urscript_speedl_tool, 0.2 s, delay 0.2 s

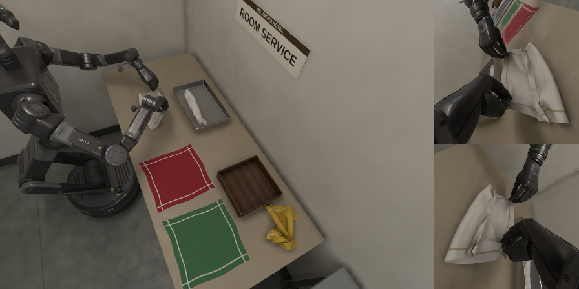R -253 990 899, 23 97 11, -19 -6 98, 0, tips 16 48 121, 23 56 125, 4 54 124, -12 50 122, -28 52 110. L -336 986 1083, 25 96 9, -64 9 77, 0, tips 15 -51 119, 20 -56 125, 4 -56 124, -12 -52 122, -28 -54 110. Base. Camera 1875, 7 82 56, 100 -8 0

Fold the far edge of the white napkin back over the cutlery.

speedl(in_tool([0.061, -0.016, -0.053, -0.09, -0.25, 0.01]), a=5) # right
rq_move(255) # right
set_thumb([0.000, 0.000, 0.000]) # right
set_index([0.000, 0.000, 0.000]) # right
set_middle([0.000, 0.000, 0.000]) # right
set_ring([0.000, 0.000, 0.000]) # right
set_little([0.000, 0.000, 0.000]) # right
speedl(in_tool([0.067, 0.016, -0.063, 0.04, -0.20, 0.00]), a=5) # left
rq_move(255) # left
set_thumb([0.000, 0.000, 0.000]) # left
set_index([0.000, 0.000, 0.000]) # left
set_middle([0.000, 0.000, 0.000]) # left
set_ring([0.000, 0.000, 0.000]) # left
set_little([0.000, 0.000, 0.000]) # left
set_base([0.000, 0.000, 0.00])
